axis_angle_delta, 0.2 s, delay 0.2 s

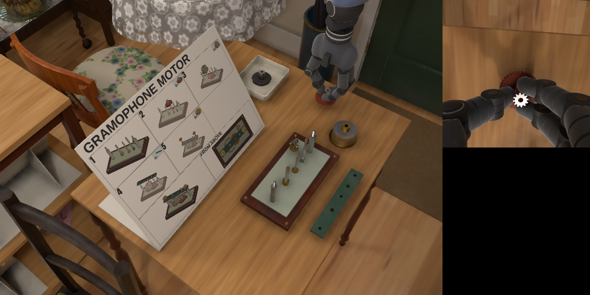R 716 -299 54, 0 -1 -100, -99 -12 0, 0, tips 0 -12 177, 15 10 178, -15 10 178. Base. Camera 361 431 882, 42 -40 -81, -73 -69 -4

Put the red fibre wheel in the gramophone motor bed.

position: -0.4 1.0 8.1; rotation: -0.37 0.92 0.12 0.2; thumb: 0.0 0.4 -0.1; index: 0.0 -0.3 -0.1; middle: 0.0 -0.3 -0.1
base: 0.0 0.0 0.0
